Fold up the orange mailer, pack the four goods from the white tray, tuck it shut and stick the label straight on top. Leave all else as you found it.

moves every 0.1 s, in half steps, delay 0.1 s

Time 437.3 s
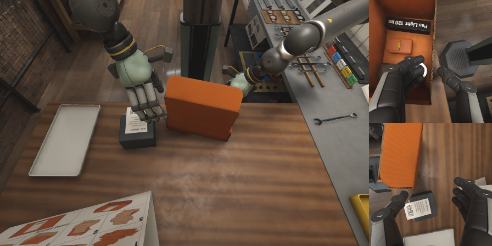C559 R481591323536593487498487401091t500444645i523554646m500554647r477553647e411524392 L538633360449585512525501597025t500523645i523479646m500480646r477479646e635561391

R446502502 L495510502
R472502502 L499504503
R494500501
R501498502
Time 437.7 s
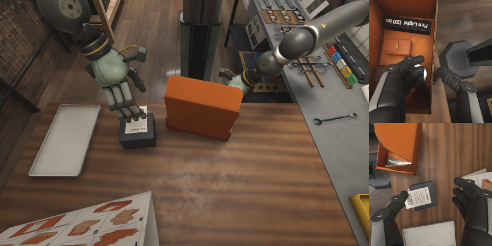C559 R469592323536592487498487401091t500444645i523554646m500554647r477553647e406524397 L536636360449585512524501597025t500523645i523479646m500480646r477479646e634562391

L501498502
hold
hold
R503496501
hold
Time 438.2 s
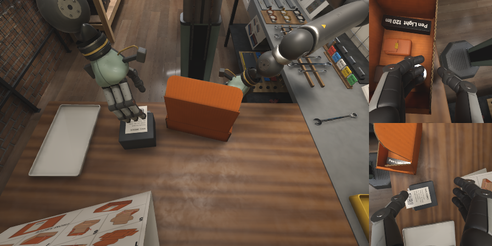C559 R469592323536592487498487401091t500444645i523554646m500554647r477553647e406524397 L536636360449585512524501597025t500523645i523479646m500480646r477479646e634562391

hold
hold
R500502500504500494500t500502500i500497500m500498500r500499500 Lt500497499i500502500m500502500r500501500
R497506499508502490500t500506500i500494500m500494500r500496500 Lt500495499i500504500m500504500r500504500
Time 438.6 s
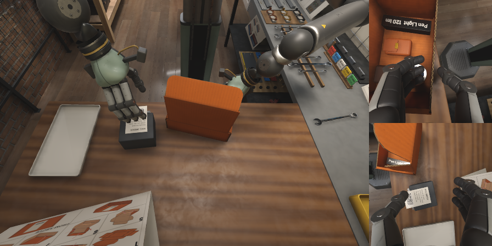C559 R470592323536592487498487401091t500444645i523554646m500554647r477553647e406524397 L536636360449585512524501597025t500523645i523479646m500480646r477479646e634562391

R497510497509502487500t500509500i500491500m500491500r500492500 Lt500495500i500504500m500504500
R498510496510502484500t500511500i500489500m500489500r500490500 Lt500496500i500504500m500504500r500504500
R498512496513502481500i500488500m500489500r500489500 Lt500496500i500504500m500504500r500504500
R498512495515504480500t500506500i500488500m500489500r500489500 Lt500496500i500504500m500504500r500504500
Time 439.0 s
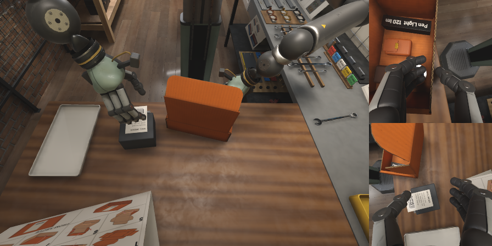C559 R469594322545589493495494400076t500452645i523546646m500546647r477547647e407526396 L536636360449585512524501597017t500518645i523483646m500484646r477483646e634562391

R499516494514504478500t500505500i500488500m500489500r500489500 Lt500496500i500504500m500504500r500504500
R499516494515504476500t500506500i500495500m500495500r500490500 Lt500496500i500504500m500504500r500504500
R500518496514504474500t500508500i500495500m500495500r500495500 L503498503500498500500t500496500i500504500m500504500r500504500
R504520494514504474500t500510500m500496500r500496500 L505498502500496500500t500496500i500504500m500505500r500504500
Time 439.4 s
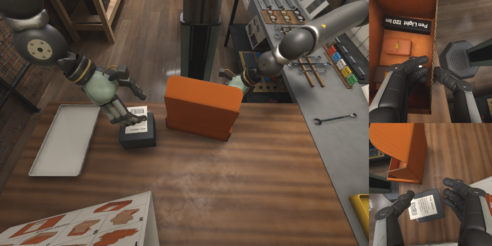C559 R469597320559581502493507401058t500458645i523533646m500534647r477534647e409531393 L536636360449585512524501597009t500514645i523487646m500488646r477487646e634562391

R511520495510504474500t500503499i500497500r500497499 L504498498500492500500t500501500i500505500m500505500r500504500
R519520498506504475500t500513497i500492499m500491498r500491498 L504498494501488502500i500505500m500505500r500504500
R521522502505504476500t500502500i500499500m500499500r500499500 L502498490501484502500i500505500m500504500r500504500
R522520501503504477500t500505500i500498500m500498500r500499500 L500498491500482500500t500499500i500499500m500500499r500499500
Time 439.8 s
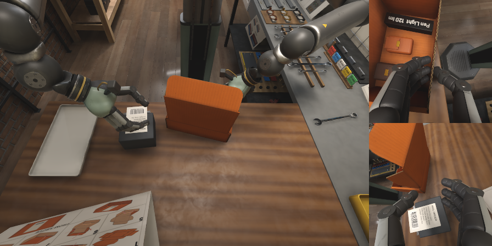C559 R471601319572569506492516402047t500465645i523530647m500530647r477530647e411538391 L537635359448585510520500598003t500514645i523492646m500493647r477491646e635563392

R522518501502504479500t500499501i500503501m500503501r500503501 L499498492500482500500t500491497i500502499m500502499r500502499
R521514502499502483500 L500498489500482500500t500480491i500508496m500508496r500508496
R519512503498502486500i500502500r500502500 L500498489500482500500t500471483i500514493m500513493r500515493
R517508503499504487500t500499500 L499498492498486501500t500472483m500514492r500517491
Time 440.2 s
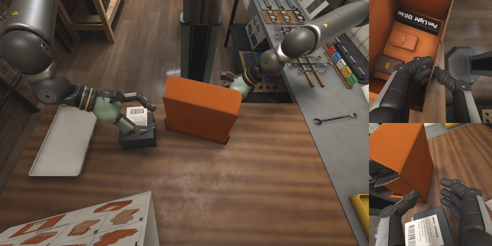C559 R475605319582556505493520402041t500470645i523528647m500528647r477528647e411546391 L537635357447585504506500600000t500513645i523494646m500495646r477492646e637564393

R515508504500504489500 L501500497500490500500i500510495m500516492r500519491
R512506503499502492500 L502498499500492500500
R508502503 L502498499t500474485
R503500503499500498500
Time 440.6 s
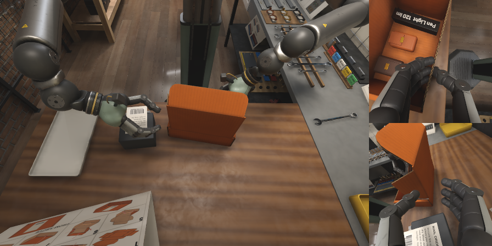C559 R479608319587548503493519402043t500469645i523530647m500529647r477530647e410551393 L536635355447585498497500600000t500510644i523499644m500496645r477492646e637565394

hold
L501498502
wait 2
R503498503
hold
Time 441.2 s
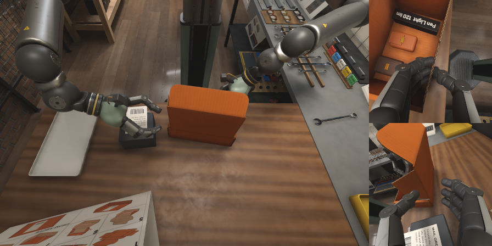C559 R479608318588548503493519402043t500468645i523530647m500529647r477530647e410551393 L537636355447585498496500600000t500510644i523499644m500496645r477492646e637565394

hold
hold
R506500519496504500500
R511500534491508500500
R512500545488510499500e448524559
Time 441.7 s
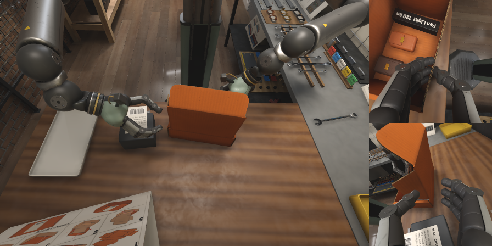C559 R480608319588548502492518402043t500469645i523530647m500529647r477530647e408552395 L537636355447585498496500600000t500510644i523499644m500496645r477492646e637565394

R513496544488510499500
R513496538488508499500
R513498529491506500500
R522498514496504500500
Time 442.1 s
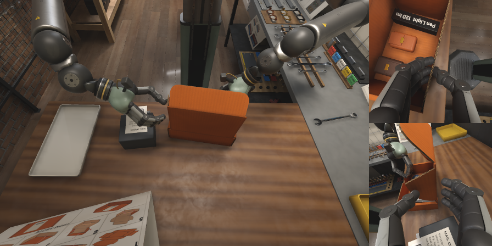C559 R482608327588547492486511402043t500468645i523530647m500529647r477530647e397557408 L536635355447585498496501600000t500510644i523499644m500496645r477493646e637565394

R529498502
R533498496
R533500496
R531498497
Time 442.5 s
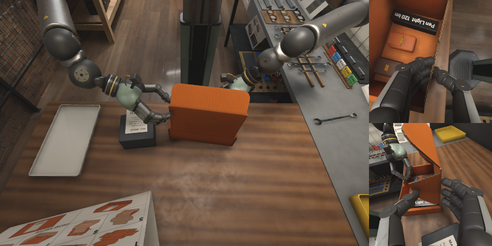C559 R488608329588547489483508402043t500469645i523530647m500529647r477530647e397558409 L536636355447585498496500600000t500510644i523498644m500496645r477493646e637565394

R526498499 Lt500475485i500512493
R515498500 Lr500515492
R505498502
R490498507
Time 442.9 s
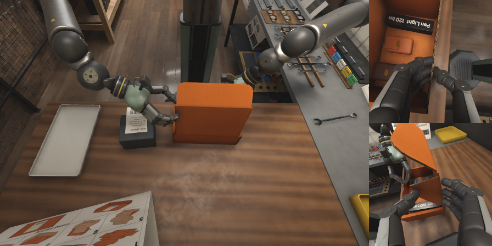C559 R493608328588547489483508402044t500469645i523530647m500531647r477530647e399560407 L537636355447585498496500600000t500511644i523497645m500496645r477495645e637565394

R474498512
R464498512
R463498510
R465498509
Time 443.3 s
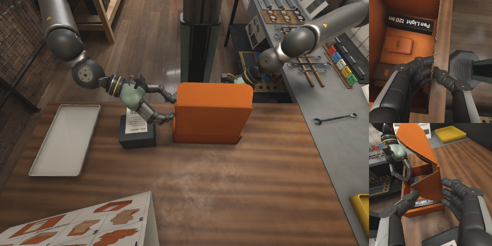C559 R488608329588547489483508402044t500468645i523530647m500530647r477530647e397559409 L537636355447585498496500600000t500511644i523497645m500496645r477495645e637565394

R469498510
R481498506
hold
Lt500475486i500514492r500513493
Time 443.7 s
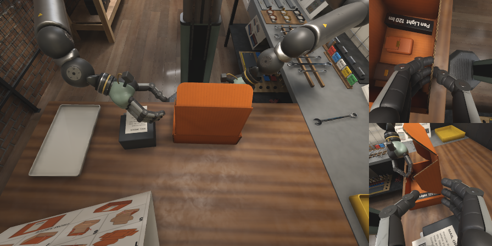C559 R482608331588547489483508402044t500468645i523530647m500530647r477530647e395558412 L537636355447585498496500600000t500511644i523497645m500496645r477495645e637565394

hold
R502496504t500498500i500502500m500502500r500502500
R498490501496496506500t500495500i500505500m500505500r500505500
R497482497492494512500t500491500i500508500m500508500r500509500
R498478496491492515500t500489500i500511500m500510500r500511500
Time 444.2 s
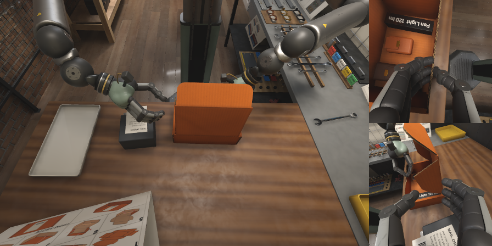C559 R481607330587548489484507401047t500467645i523532647m500532647r477531647e395557412 L536636355447585498496500600000t500511644i523497644m500496645r477495645e637565394

R501476497490490516500t500488500i500512500m500512500r500512500
R505470498489490520500t500488500i500512500m500512500r500512500
R508468499492490526500t500487500i500512500m500512500r500512500
R513466499493490529500t500489500i500509500m500510500r500509500e522458461
